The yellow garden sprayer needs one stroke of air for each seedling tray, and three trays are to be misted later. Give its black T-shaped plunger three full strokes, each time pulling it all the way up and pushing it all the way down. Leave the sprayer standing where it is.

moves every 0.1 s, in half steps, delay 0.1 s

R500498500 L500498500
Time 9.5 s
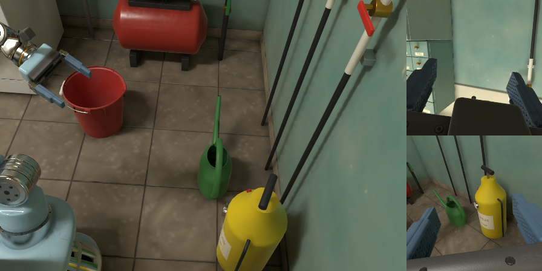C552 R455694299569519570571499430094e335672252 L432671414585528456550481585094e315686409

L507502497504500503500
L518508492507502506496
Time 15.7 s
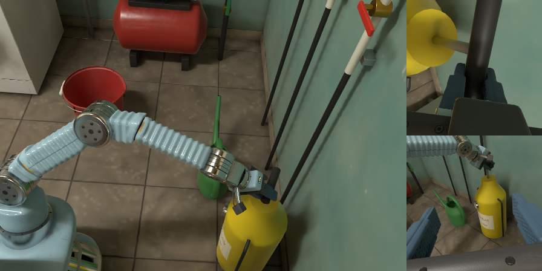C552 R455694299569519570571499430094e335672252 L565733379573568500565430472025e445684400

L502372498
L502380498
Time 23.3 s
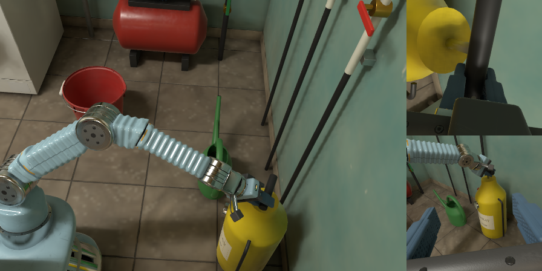C552 R455694299569519570571499430094e335672252 L565745379575566499564428474025e446686398

hold
L502500502
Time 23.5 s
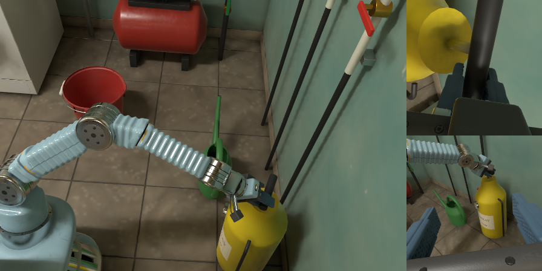C552 R455694299569519570571499430094e335672252 L565746379574567499565428474036e446686398

hold
hold
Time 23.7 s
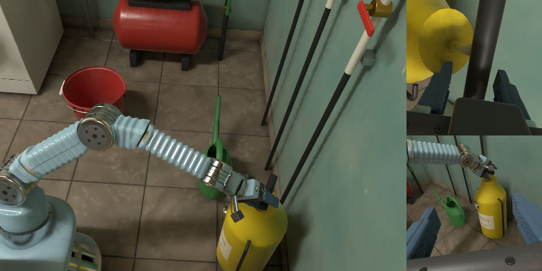C552 R455694299569519570571499430094e335672252 L565746379574567500565429473056e446686398

hold
L496494499
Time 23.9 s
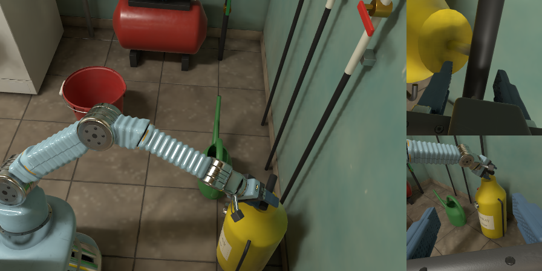C552 R455694299569519570571499430094e335672252 L565746379574567500565429473056e446686398

L488486499
L473472501500500498538
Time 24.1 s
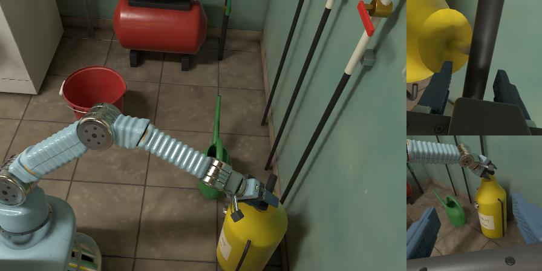C552 R455694299569519570571499430094e335672252 L565746379574567500565429473056e446686398

L447446501
L426424501
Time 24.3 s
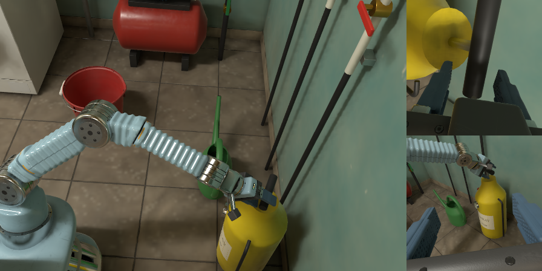C552 R455694299569519570571499430094e335672252 L561743379575567500564428473064e444683399

L416412501
L416412501
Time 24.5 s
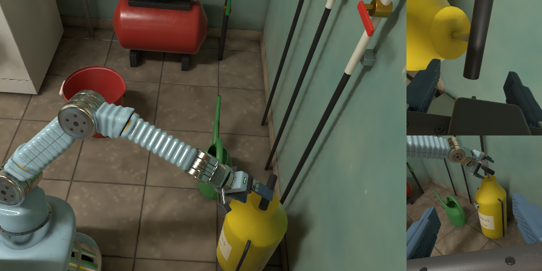C552 R455694299569519570571499430094e335672252 L554735379575566500564428473092e437676400

L416408501
L420410500
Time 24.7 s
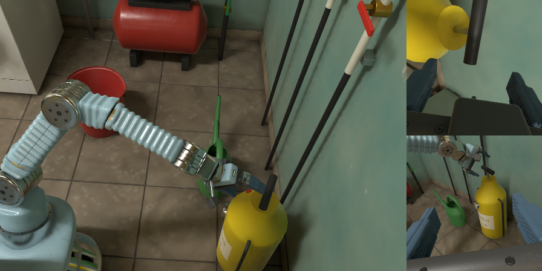C552 R455694299569519570571499430094e335672252 L545726379575566500564428473094e429670402

L438428501
L461454500
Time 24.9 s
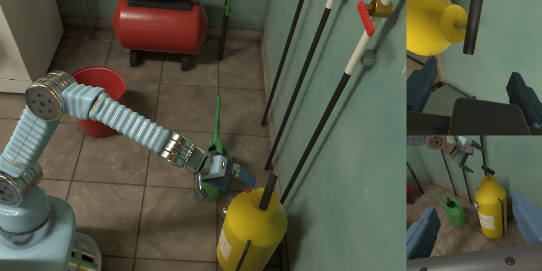C552 R455694299569519570571499430094e335672252 L538717379575566500564428473094e421665404

L482478500
hold
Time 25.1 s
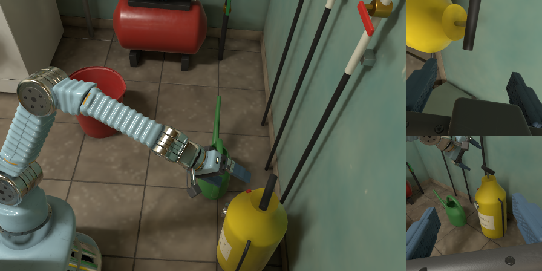C552 R455694299569519570571499430094e335672252 L535714379575566500564428473094e416663405

hold
hold
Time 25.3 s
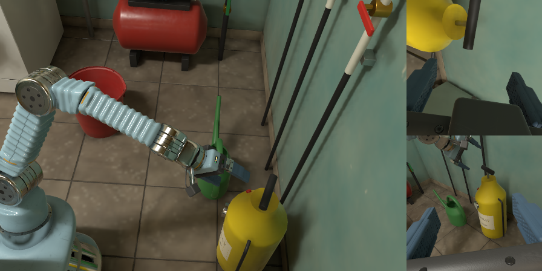C552 R455694299569519570571499430094e335672252 L534713379575567500564428473094e415663405

hold
hold
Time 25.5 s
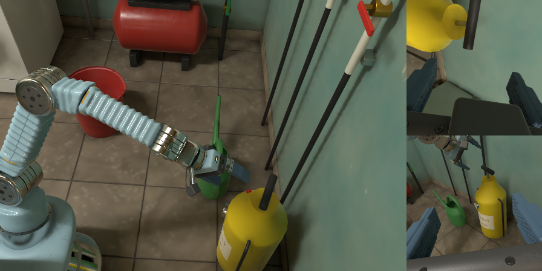C552 R455694299569519570571499430094e335672252 L534713379575567500564428473094e416663405

hold
hold
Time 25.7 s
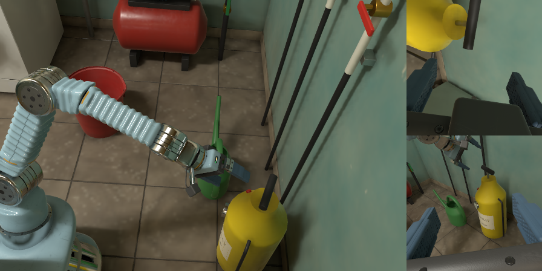C552 R455694299569519570571499430094e335672252 L534713379575567500564428473094e416663405

hold
hold
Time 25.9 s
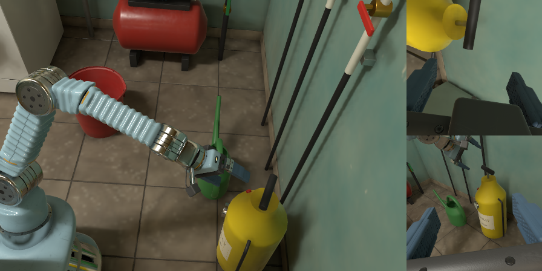C552 R455694299569519570571499430094e335672252 L534713379575567500564428473094e416663405

hold
hold
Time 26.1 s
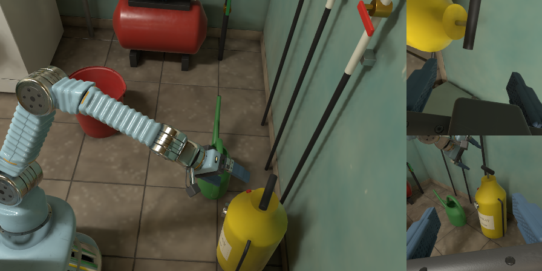C552 R455694299569519570571499430094e335672252 L534713379575567500564428473094e416663405

hold
hold
